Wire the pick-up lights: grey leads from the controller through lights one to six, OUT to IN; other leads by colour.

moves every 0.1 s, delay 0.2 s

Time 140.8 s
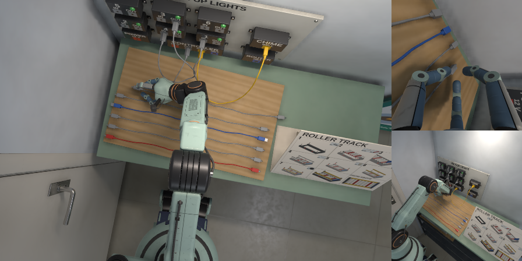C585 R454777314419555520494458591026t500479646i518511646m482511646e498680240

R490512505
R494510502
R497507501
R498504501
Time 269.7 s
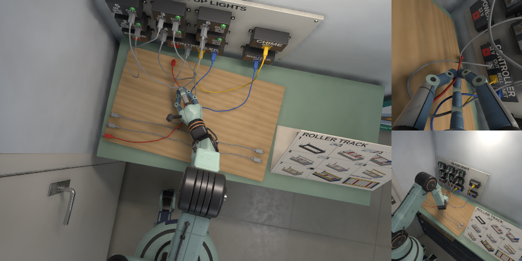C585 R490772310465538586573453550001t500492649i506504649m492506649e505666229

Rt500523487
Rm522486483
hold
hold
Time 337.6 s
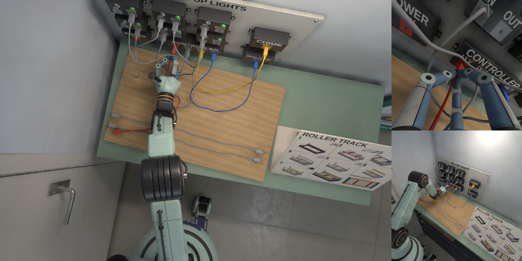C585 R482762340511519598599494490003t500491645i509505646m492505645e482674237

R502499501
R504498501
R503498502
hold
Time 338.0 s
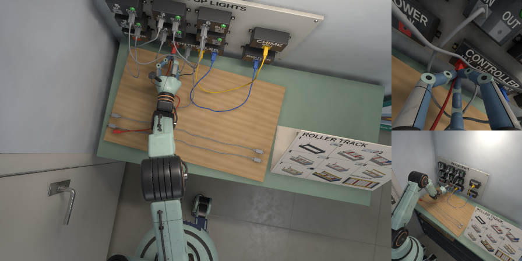C585 R482762340511519598599494490002t500491645i509505645m492505645e482673237

R501500504
R501501506
R501501507
R501501508m519488487
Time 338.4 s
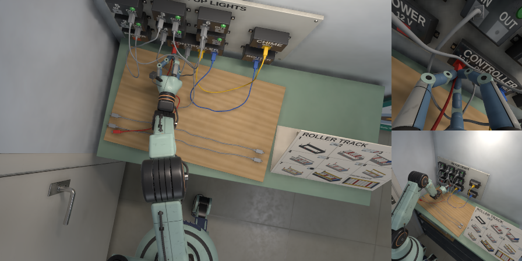C585 R483761340511519598599494490002t500492645i508505645m492505645e483673236

hold
hold
hold
hold
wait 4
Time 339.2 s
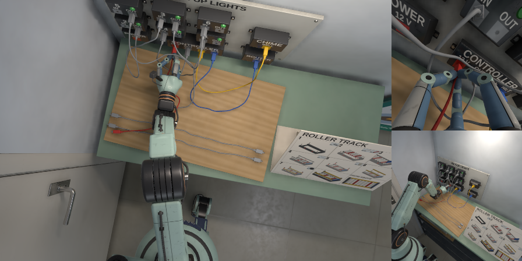C585 R483761340511519598599494490002t500492645i508505645m492505645e483673237

hold
hold
hold
hold
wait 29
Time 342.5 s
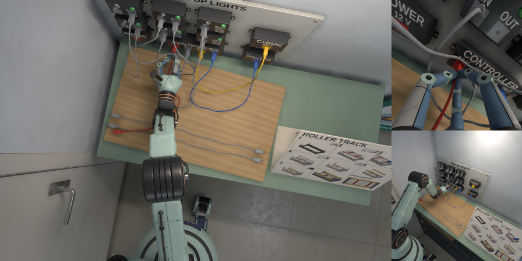C585 R483761341511519598599494490002t500492645i508505645m492505645e483673237

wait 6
R500502505
hold
R500502506
R501502506
R501502507
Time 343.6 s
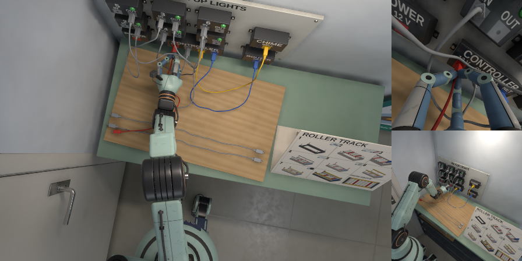C585 R483761341511519598599494490002t500492645i508505645m492505645e483674237

R501502508
R501502509
R501502509
R501502509
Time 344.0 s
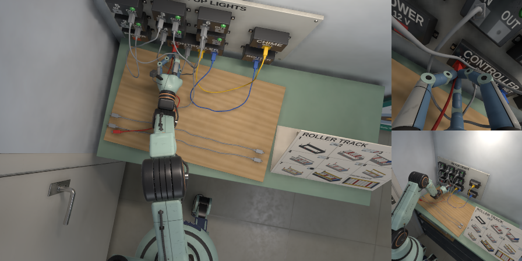C585 R483761341511519598599494490002t500492645i508505645m492505645e483674237

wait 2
R500501504
R500500499
R500500499
hold
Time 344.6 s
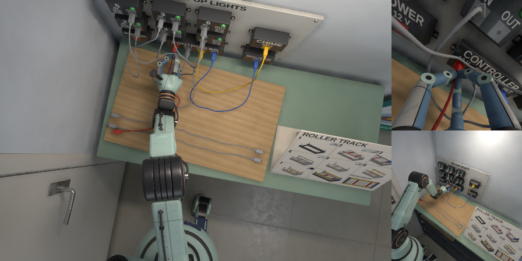C585 R483761341511519598599494489002t500492645i508505645m492505645e483674237

R500499500
Rt500509496i488493493m513492492
hold
hold
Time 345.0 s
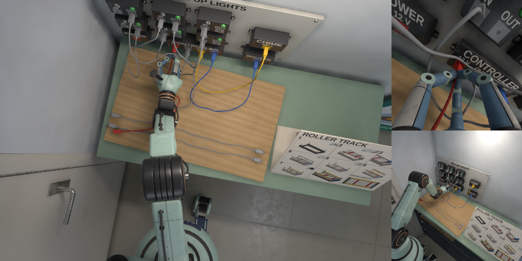C585 R483761341511519597599494490001t500492645i507504644m492505645e483673237

R499500500
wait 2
Rt500507496i490494494m511492493
R500499500t500500499i498499498m503497497
R499497496t500491501i508504501m493503500
R499495489t500488501i511507502m490505501
R498494481498499498500t500488501i512507502m490506501
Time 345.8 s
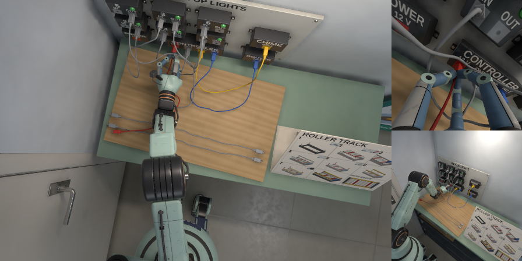C585 R483761341511519597599494490003t500490645i507504645m491505646e483673236

R498494475495498497500t500494501i507504501m493504501
R497495469491497495500m497501500
R495496465488495493500
R494496462486494492500m501500500
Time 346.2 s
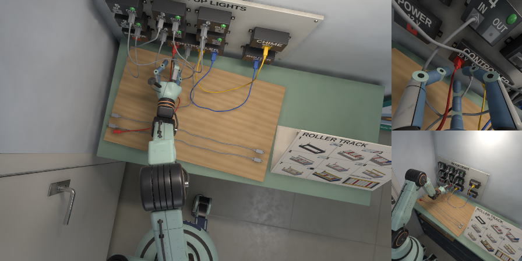C585 R482758332510524597599490492026t500479647i518510646m481511646e483667232

R493496460485494491500
R492498458487492489500
R490500457490489488500
R488501459492487489500
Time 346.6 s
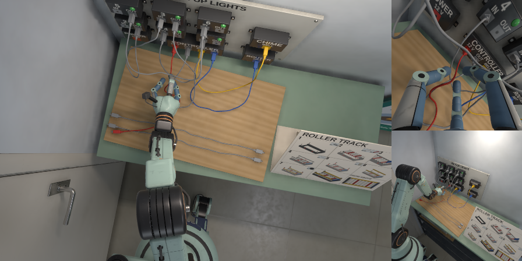C585 R479757315506542591597477504026t500479647i518511646m482511646e484655220

R487502461493487489500
R485503465494486490500
R483504470495485491500
R485505478497483494500
